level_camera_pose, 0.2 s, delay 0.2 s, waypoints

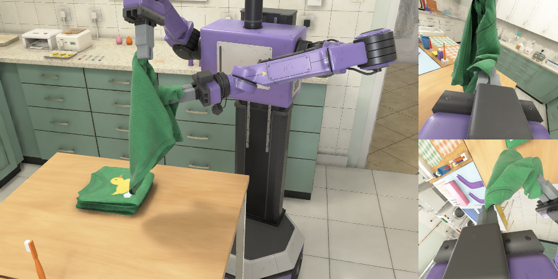R -149 259 856, 0 87 -49, 42 44 79, 3. L -107 397 933, -94 8 -32, -33 -13 93, 7. Base. Camera 1504, -1 49 87, 100 2 0
R463565464500587451542544579003 L473599483406508468467487593007 B500500500

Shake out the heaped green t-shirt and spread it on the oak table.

R456567468500588453537544582000 L480586484404526486484494599000
